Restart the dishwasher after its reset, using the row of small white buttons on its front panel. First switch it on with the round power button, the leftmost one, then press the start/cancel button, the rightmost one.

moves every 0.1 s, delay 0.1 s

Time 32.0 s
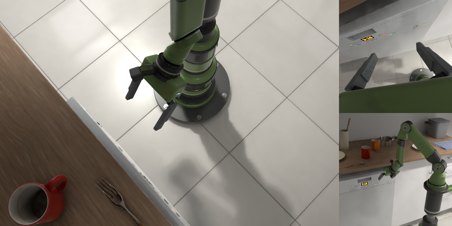C574 R478687300456577454434507575104

hold
hold
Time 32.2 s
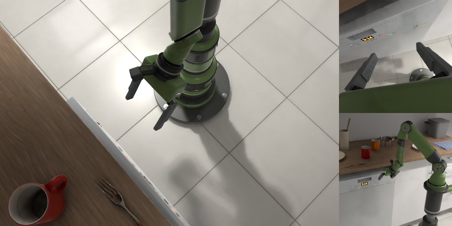C574 R478687300456577454434507575104

hold
hold
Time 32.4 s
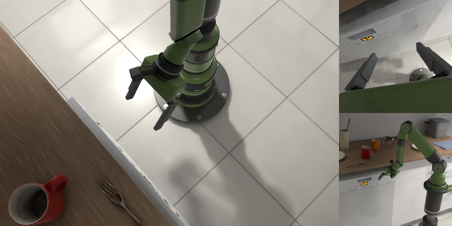C574 R478687300456577454434507575104

hold
hold
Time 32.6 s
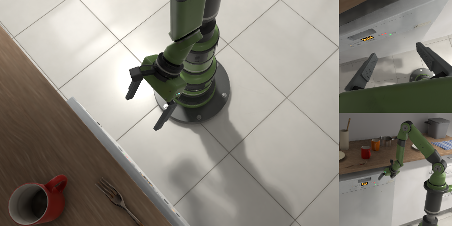C574 R478687300456577454434507575104

hold
hold
